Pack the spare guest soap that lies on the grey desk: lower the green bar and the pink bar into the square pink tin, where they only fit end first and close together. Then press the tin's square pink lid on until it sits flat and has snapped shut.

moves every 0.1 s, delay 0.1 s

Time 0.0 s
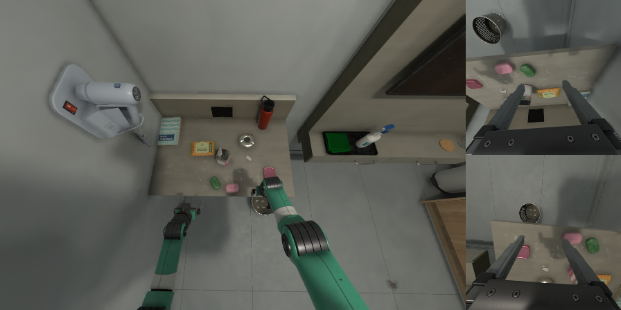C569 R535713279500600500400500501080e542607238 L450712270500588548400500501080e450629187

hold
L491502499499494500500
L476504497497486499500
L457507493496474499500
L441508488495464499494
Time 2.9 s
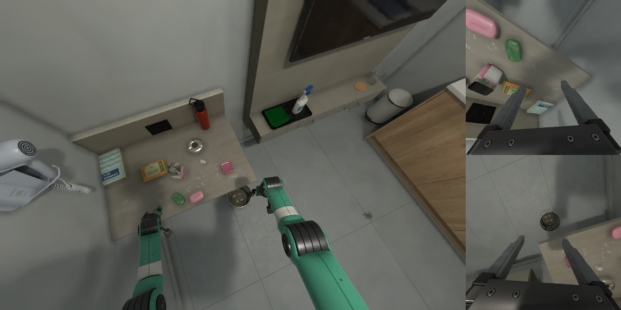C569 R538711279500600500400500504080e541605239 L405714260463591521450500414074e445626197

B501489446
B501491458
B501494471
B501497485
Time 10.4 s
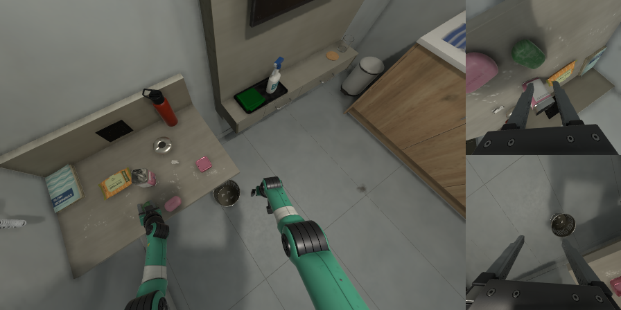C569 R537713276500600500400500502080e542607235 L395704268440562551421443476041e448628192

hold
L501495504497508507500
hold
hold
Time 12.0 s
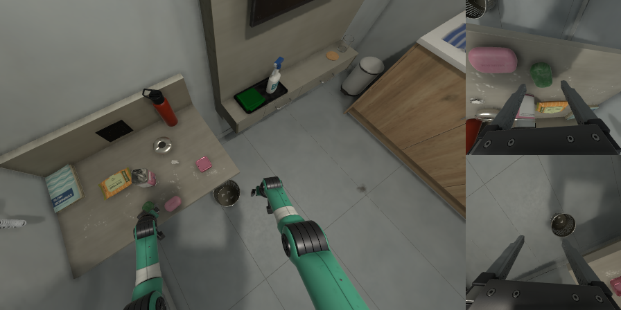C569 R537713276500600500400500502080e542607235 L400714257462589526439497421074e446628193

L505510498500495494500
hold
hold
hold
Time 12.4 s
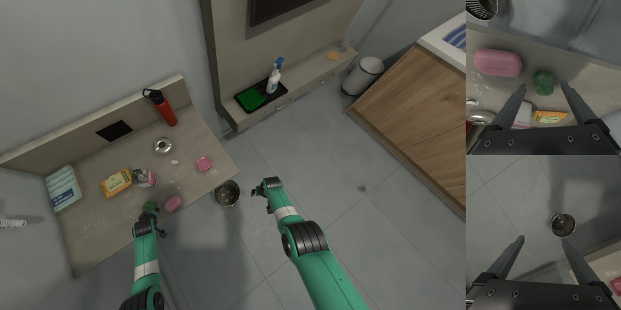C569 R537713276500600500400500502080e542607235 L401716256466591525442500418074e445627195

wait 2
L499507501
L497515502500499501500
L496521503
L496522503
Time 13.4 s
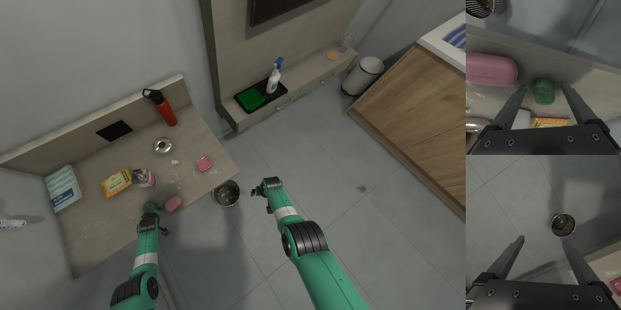C569 R537713277500600500400500502080e542607235 L400725257465590524444500417074e440625205

hold
L500500500500500500467
hold
hold
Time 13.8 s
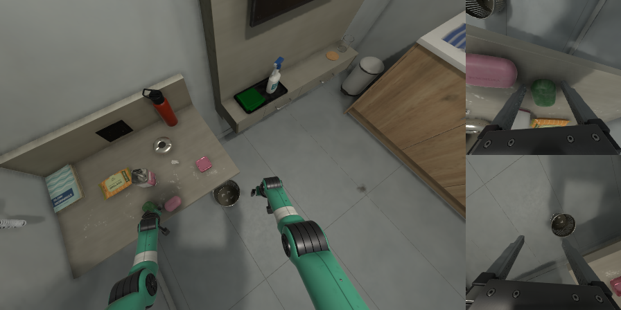C569 R537713276500600500400500502080e542607235 L400726257465590524444500417071e440625205

hold
hold
hold
hold
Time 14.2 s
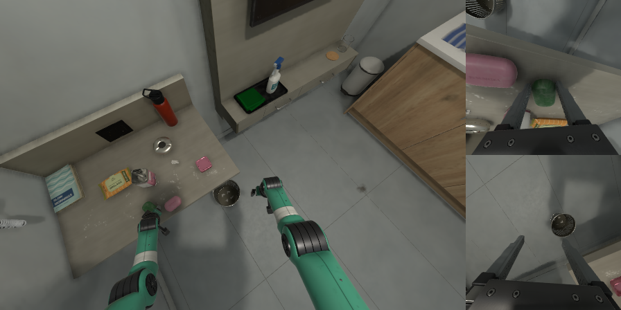C569 R537713276500600500400500502080e542607235 L399726257465590524444500417052e440625205

hold
L499493502500502503500
L497483506501504507500
L491470512502513518500
L487461517502523528500
L487458520499533535500
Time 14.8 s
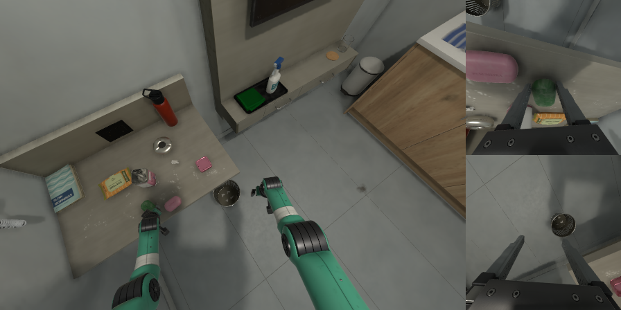C569 R537713276500600500400500502080e542607235 L398720260457586528437494422052e444627199

L491461520496539537500
L496467520491543537500
L501472519487544537500
L505476520484544537500
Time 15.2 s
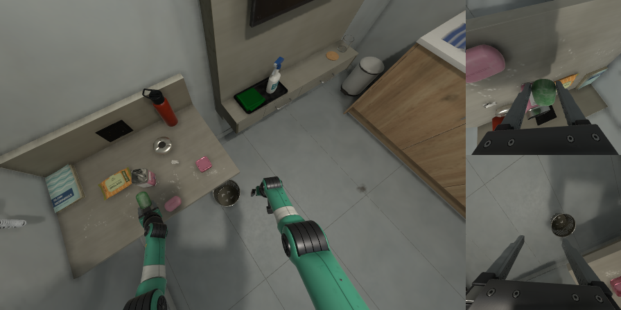C569 R537713276500600500400500502080e542607235 L395707266442566548419459458052e448628192

L507477522483543536500
L508478524482542536500
L507477526482541537500
L505474529482540539500
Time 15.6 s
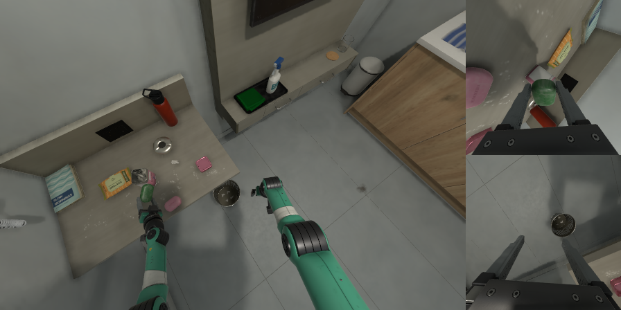C569 R537713276500600500400500502080e542607235 L397700274446553565436424508052e448628189

L503471532483539539500
L500467534485537539500
L498464536487535539500
L494457538488534541500
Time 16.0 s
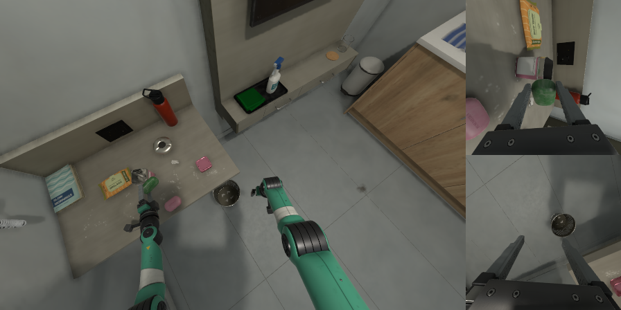C569 R537713276500600500400500502080e542607235 L398692283455545577480411541052e447628190

L491451540489534543500
L486443540490534545500
L483439538490533547500
L479437532489532547500
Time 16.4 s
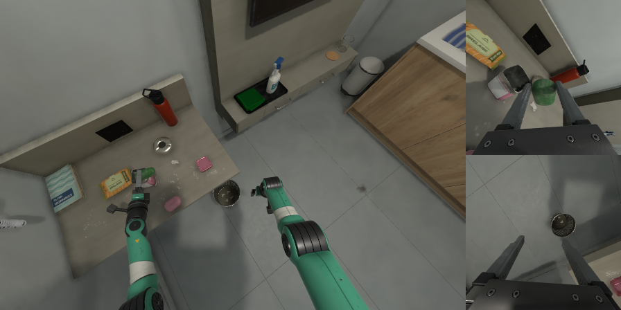C569 R537713276500600500400500502080e542607235 L396677296468537587541423548052e444627195

L477439525488529547500
L477449515487525543500
L479462506487520538500
L482477499487515531500
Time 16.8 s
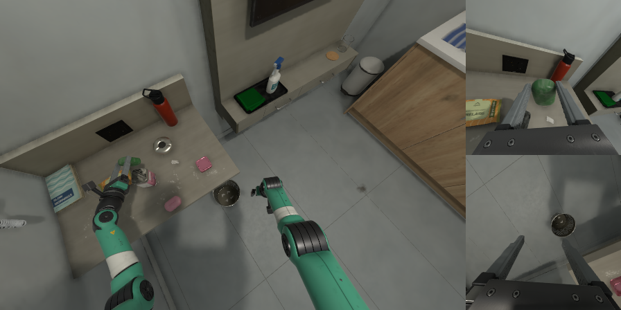C569 R537713276500600500400500502080e542607235 L388655306481536591591471531052e436625202

L486488495488510524500
L491496495492506515500
L496499497
hold
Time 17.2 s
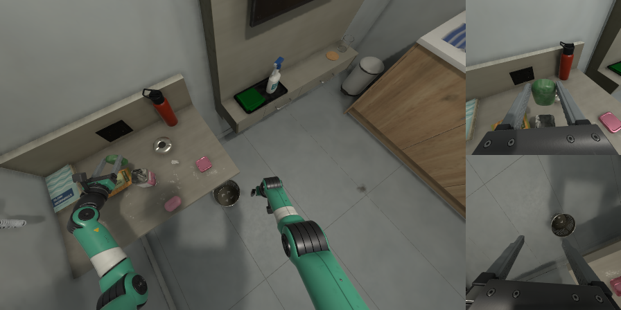C569 R537713276500600500400500502080e542607235 L383650304481542589598499521052e434624203

hold
hold
R500502500 L500502500
R500507500e500507500 L500507500e500507500
R500515500e500515500 L500514500e500515500
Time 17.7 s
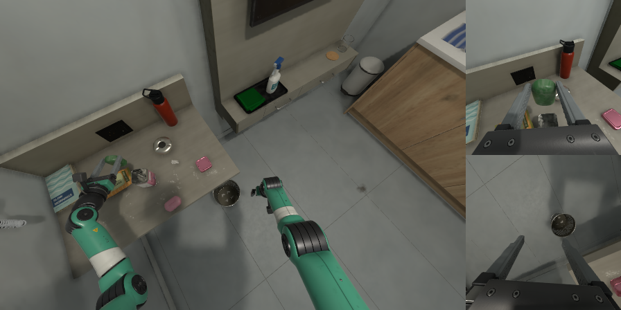C569 R537714276500600500400500502080e542608235 L383651304481542589598500521052e434625203

R500523500e500522500 L500523500e500522500
R500531500e500528499 L500530500e500527500
R500535501e500531498 L500535500e500529500
R500535501e500531498 L500534500e500529500
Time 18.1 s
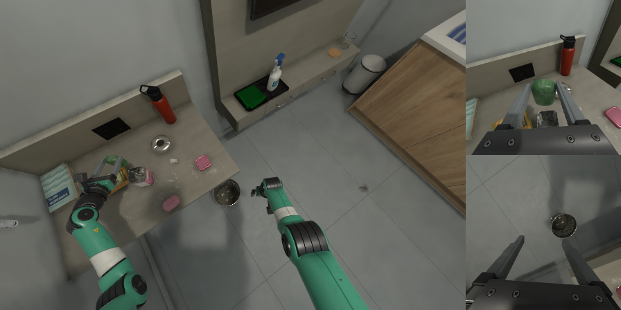C568 R533719280500600501400500501080e539612239 L379657306480542588598500522052e431630206

R500533501e500530498 L500532500e500529500
R499531502e500529499 L500529500e500529500
R499530502e500529500 L500527500e500529500
R499530502e500529500 L500528500e500529500
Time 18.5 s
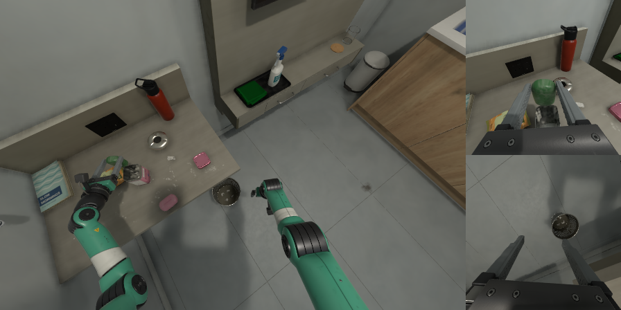C569 R536716278500600502400500502080e541608236 L382654307481542589598500520052e433625205

R500529502e500528500 L500528500e500529500
R500526502e500527502 L500525500e500529500
R500520502e500522502 L500518500e500524500
hold
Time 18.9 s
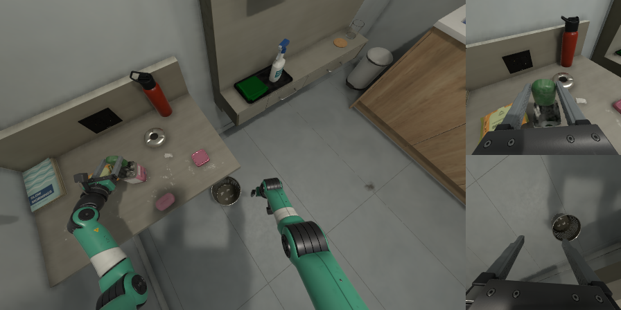C569 R534714278500600501400500501080e540608237 L380652305481542588598500521052e432625204

hold
hold
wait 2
L500508500499499499500
L500516500498499499500
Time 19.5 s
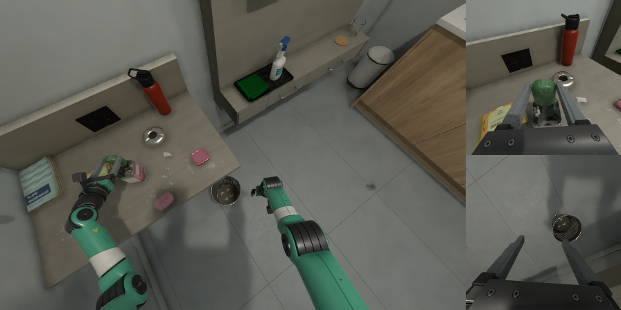C569 R535717278500600500400500502080e541610236 L381654305481542589598500521052e432628204

L500526500497499498500
L500531499
L500532499
L500531499
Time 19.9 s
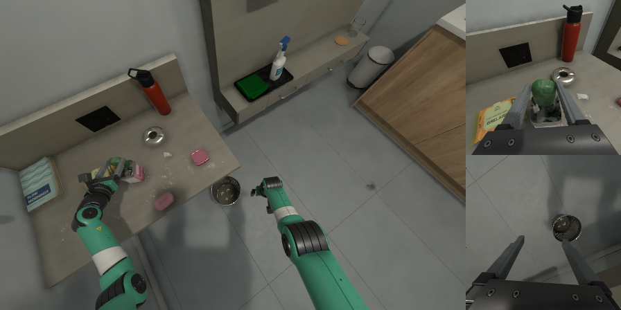C569 R535717278500600500400500502080e541610236 L381661305481545587598499522052e432628205

L500526500
L500521500
L500513500
hold
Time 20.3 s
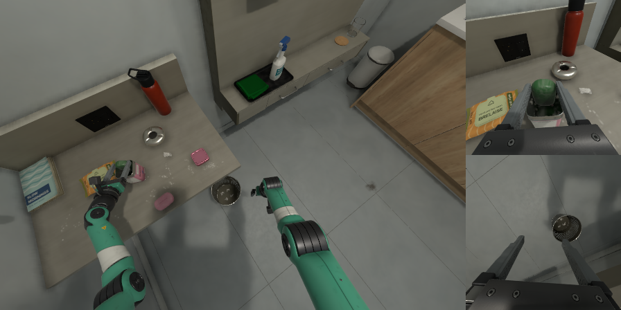C569 R535717278500600500400500502080e541610236 L381671305481545587598499522052e431627206

hold
hold
L500500500500500500510
hold
hold
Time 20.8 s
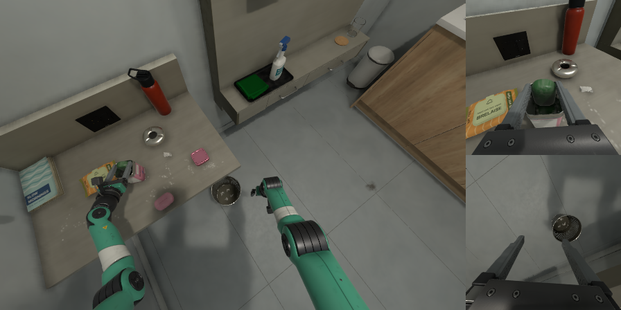C569 R535717277500600500400500502080e541610236 L381672305481545587598499522053e431627206

hold
hold
hold
hold
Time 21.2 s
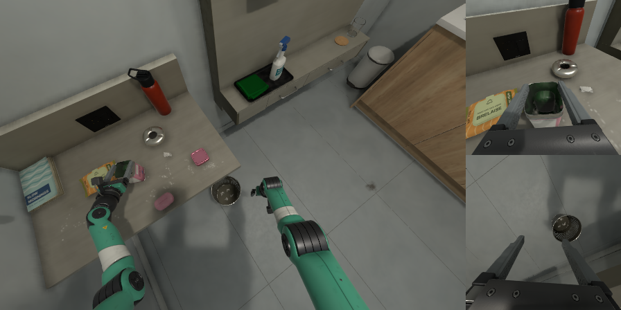C569 R535717277500600500400500502080e541610236 L381672305481545587598499522062e431627206

hold
hold
hold
hold
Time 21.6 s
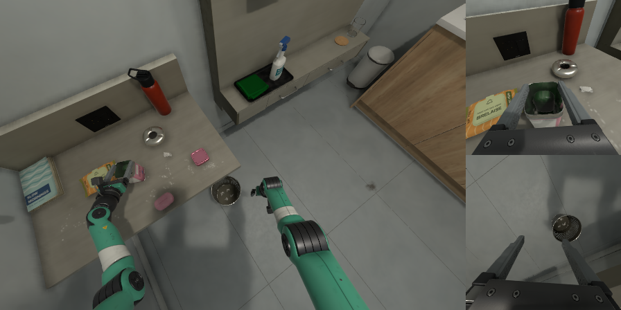C569 R535717277500600500400500502080e541610236 L381672305481545587598499522062e431627206

hold
hold
L503491495500499494500
L505483488499498486500
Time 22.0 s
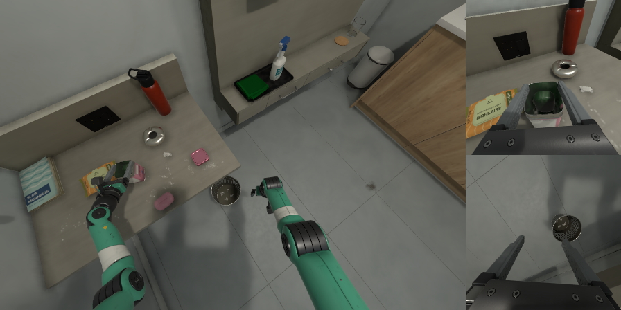C569 R535717277500600500400500502080e541610236 L381672305481545587598499522062e431627206

L511478476497496474500
L515481467492493464512
L522489460486489456500
L527497458480485452500
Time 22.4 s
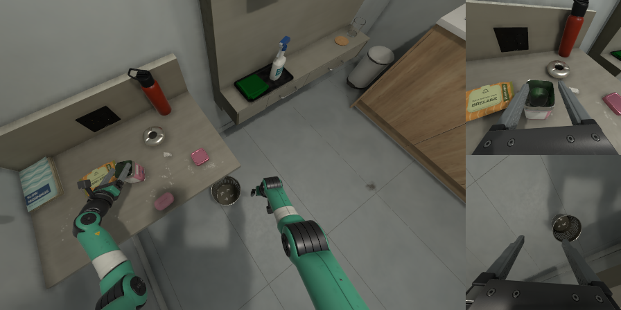C569 R535717277500600500400500502080e541610236 L385665297492554584592471528068e432629201

L529506460476480452500
L530513464473475454500
L529518469472471457500
L528522472471468459500
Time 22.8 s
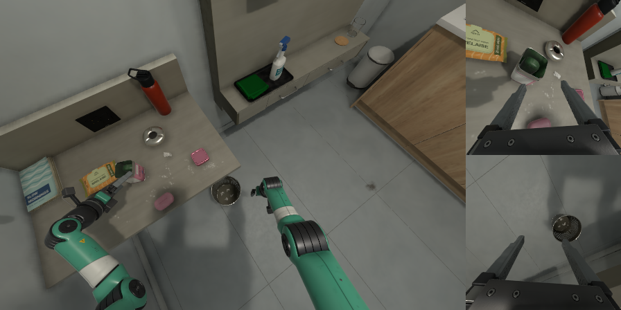C569 R535717277500600500400500502080e541610236 L393666285507572569562442553074e432628201

L528525473471464462500
L527527473471462464500
L527529473471459468500
L526530473472459470500
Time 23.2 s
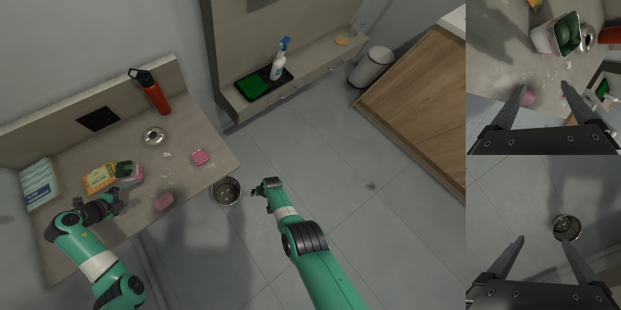C569 R535717278500600500400500502080e541610236 L404675275521586546500453588074e431628204

L524529474474461475500
L521527476477465479500
L517524479482472484500
L513521484486478488500
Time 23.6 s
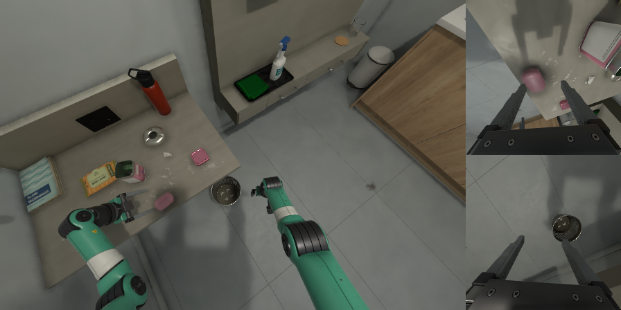C569 R535717277500600500400500502080e541610236 L411685266530590531451487586074e433628203

L508514490491486493500
L504508495
hold
hold
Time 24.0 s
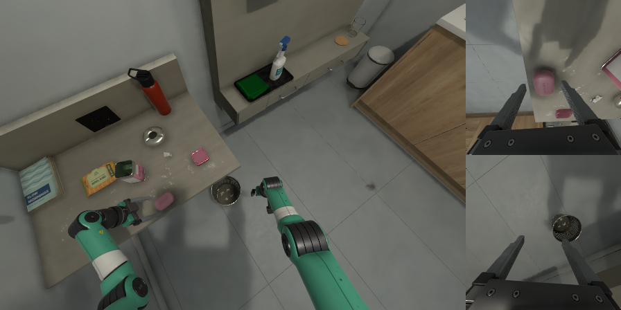C569 R535717278500600500400500502080e541610236 L414690263533591527437500578074e433629202

hold
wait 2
L501508501
L502516502
L503522503500499500500
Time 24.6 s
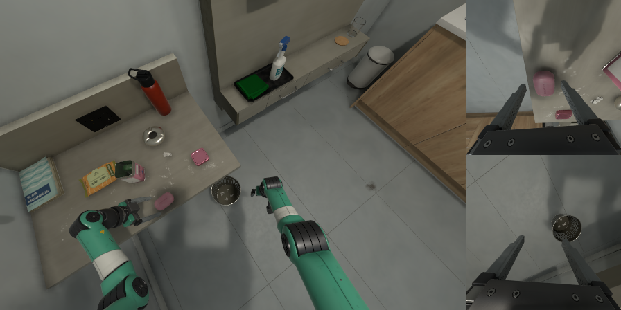C569 R535717277500600500400500502080e541610236 L414692263533591526437500578074e433628203

L502522503
L502518503
L501513502
L501507501
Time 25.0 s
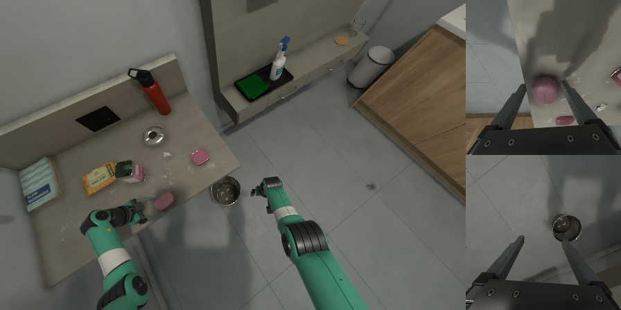C569 R535717277500600500400500502080e541610236 L415699264533591527436501577074e433628204

hold
L500501500
L500501500500499500466
hold
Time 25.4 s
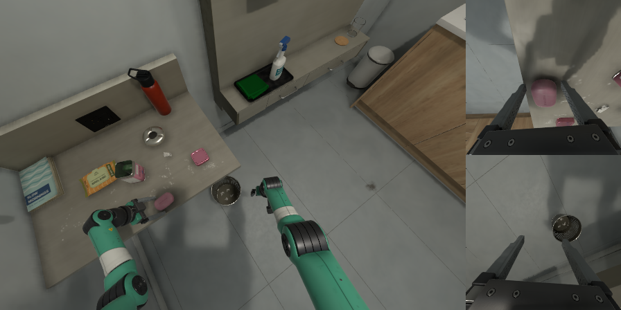C569 R535717277500600500400500502080e541610236 L415699264533591527436500577074e433628204

L500500500
hold
hold
hold
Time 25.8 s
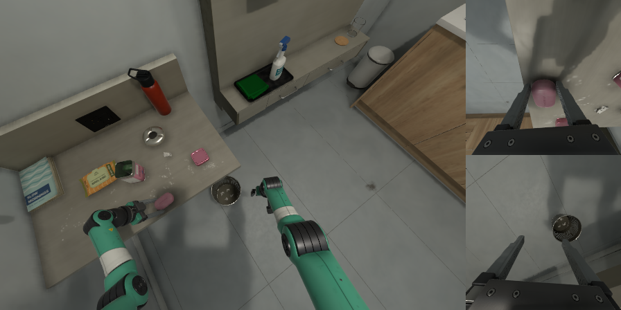C569 R535717277500600500400500502080e541610236 L415700264533591527436500577053e433628204

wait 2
L495488505505507504500
L491476510511515509500
L485465517517526515500
L481459521522533520500
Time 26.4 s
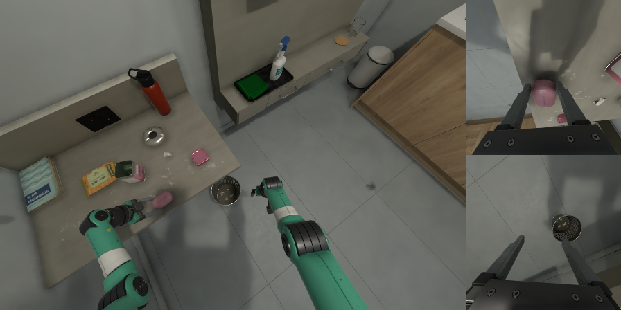C569 R535717277500600500400500502080e541610236 L414695266530590530444491582052e433628203

R500500500 L477454524525537526500
L475450526527538530500
L475447526528537534500
L474445527528535537500
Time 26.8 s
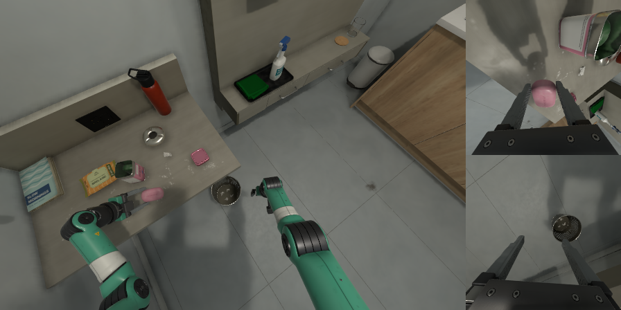C569 R535717277500600500400500502080e541610236 L406680274519587545490456589052e434629202

L473444529528532540500
L472445530528528542500
L472452531527526545500
L472461531525524547500
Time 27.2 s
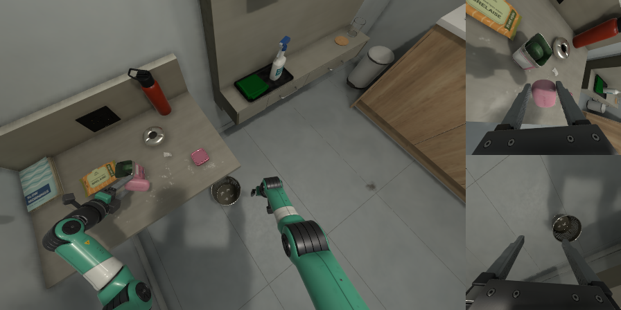C569 R535717277500600500400500502080e541610236 L396659285500570571551439560052e436630199

L474473528520523549500
L475483526515521549500
L478493521509518547500
L482500516505515542500
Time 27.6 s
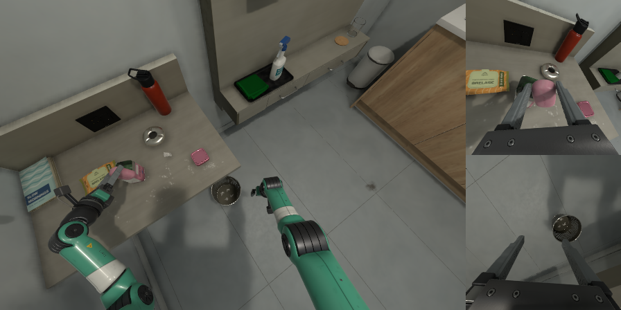C569 R535717277500600500400500502080e541610236 L387652294486550585590471532052e437630198

L486505511502511534500
L490508507500508525500
L494507504500504515500
L497504502500502507500
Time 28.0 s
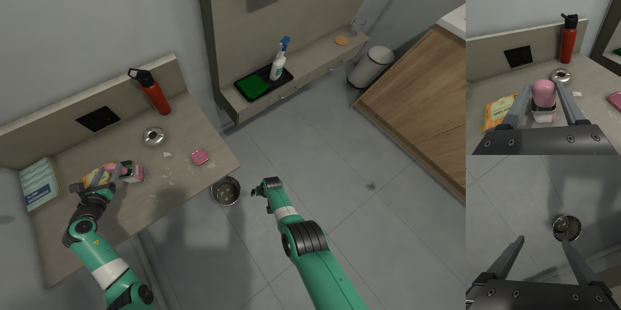C569 R535717277500600500400500502080e541610236 L383653297480543588598502521052e437630198

L499502500
hold
hold
hold
hold
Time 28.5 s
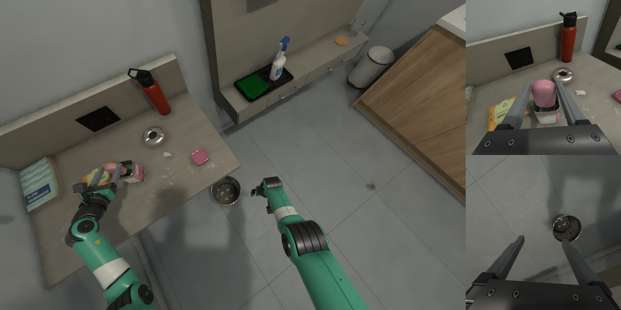C569 R535717277500600500400500502080e541610236 L383654297480542588598504521052e437630198

L500507500501499500500
L499515500
L499525500502499500500
L499530499
L499532499501499500500
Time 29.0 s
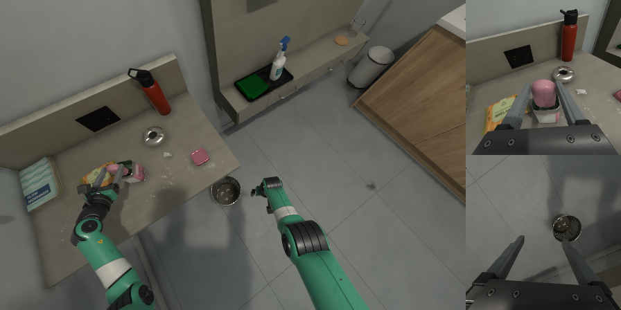C569 R535717277500600500400500502080e541610236 L383659298479541589598503522052e437630198

L500531499
L500527500
L500521500
L500513500
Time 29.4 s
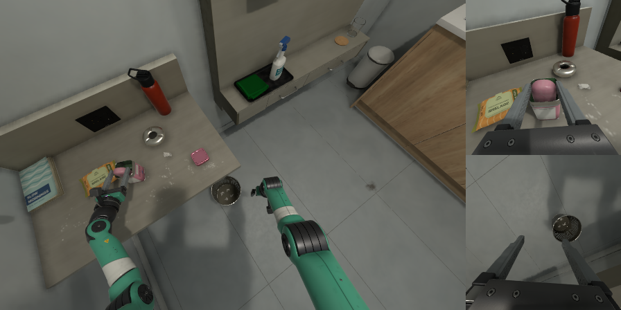C569 R535717277500600500400500502080e541610236 L383669297478540589597503522052e436630199

hold
hold
hold
L500501499500500500510
hold
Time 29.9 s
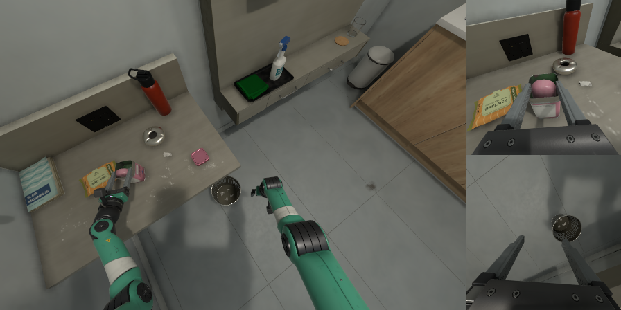C569 R535717277500600500400500502080e541610236 L383672297478540589597503523052e436630199

hold
L501501500
hold
hold
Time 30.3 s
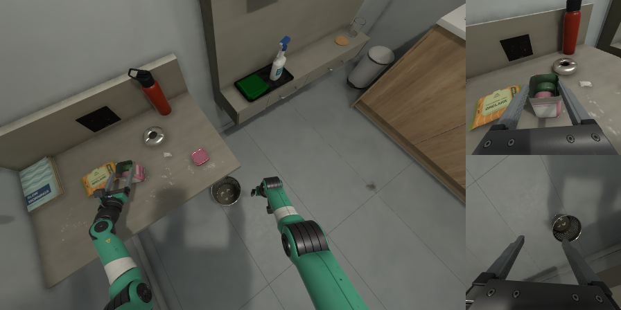C569 R535717277500600500400500502080e541610236 L383672297478540589597503523062e436630199

hold
hold
hold
hold
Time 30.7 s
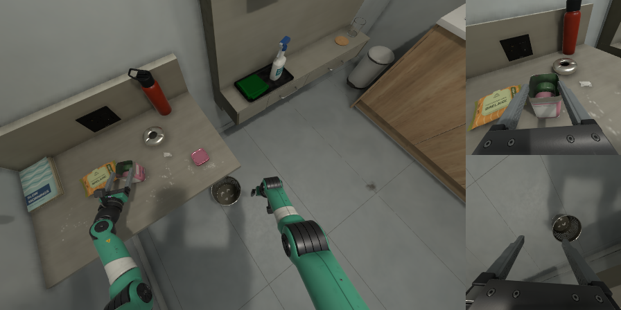C569 R535717277500600500400500502080e541610236 L383672297478540589597503523062e436630199

hold
hold
hold
hold
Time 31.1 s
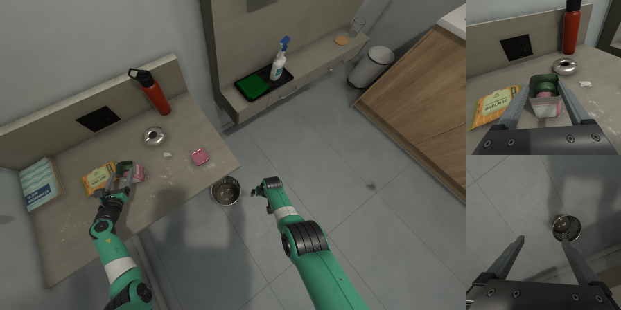C569 R535717277500600500400500502080e541610236 L383672297478540589597503523062e436630199

hold
hold
hold
hold
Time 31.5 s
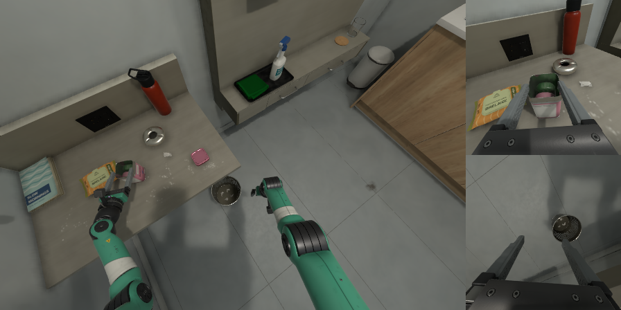C569 R535717277500600500400500502080e541610236 L383672297478540589597503523062e436630199

hold
L499489498502498493500
L497478495504496485500
L497471489505493472500
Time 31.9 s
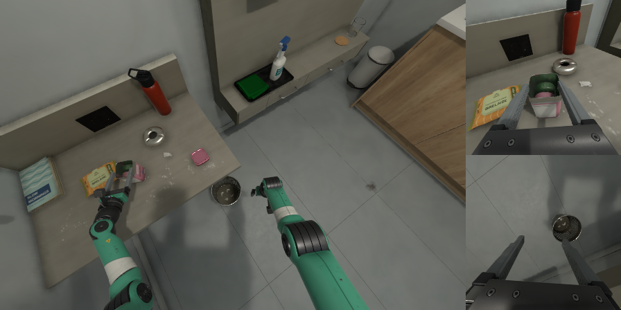C569 R535717277500600500400500502080e541610236 L383670297479540589597499524062e436630198

L500473482504491460518
L508482474499490451500
L515493469493489446500
L520507469486487445500
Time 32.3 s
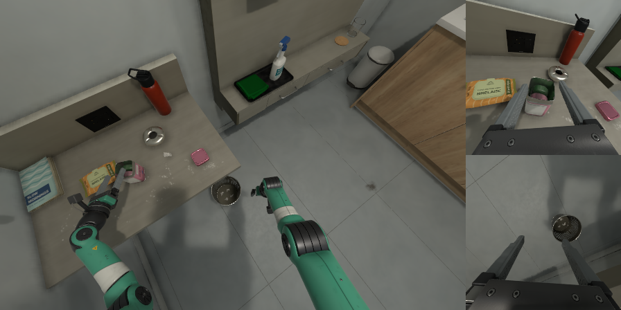C569 R535717277500600500400500502080e541610236 L383662291489545589584457533079e436630196

L522517474481485446500
L519522489480481448500
L515523506480477450500
L510519521483475456500
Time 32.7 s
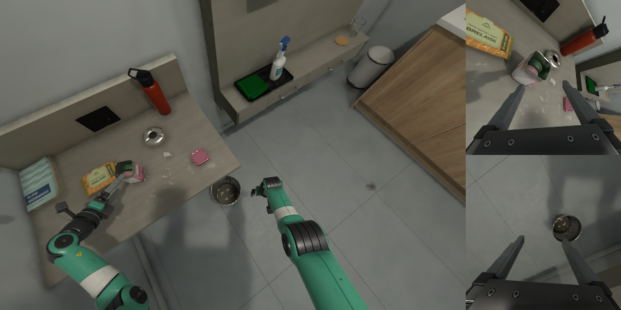C569 R535717277500600500400500502080e541610236 L390667283508563577537426556080e431629199

L506513527487475462500
L503507522490478470500
L502504513492482477500
L500501505494489486500
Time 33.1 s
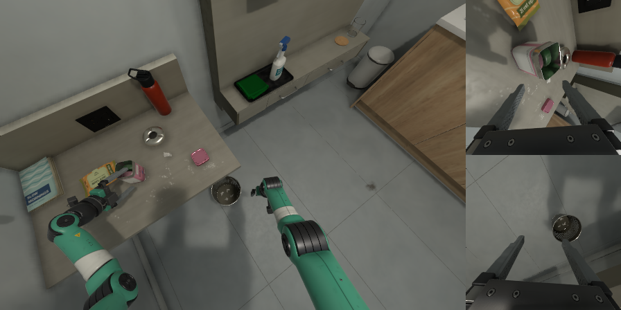C569 R535717278500600500400500502080e541610236 L392671291517569570487431571080e425625207

hold
L500500500
hold
hold
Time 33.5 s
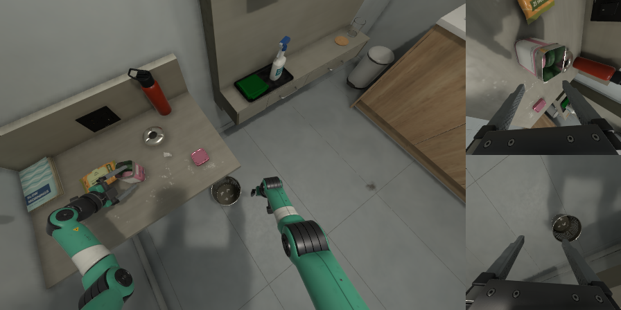C569 R535717277500600500400500502080e541610236 L392672292518571569476435573080e424625208

B501499496
B505495485
B510490468
B515485451
B519481439
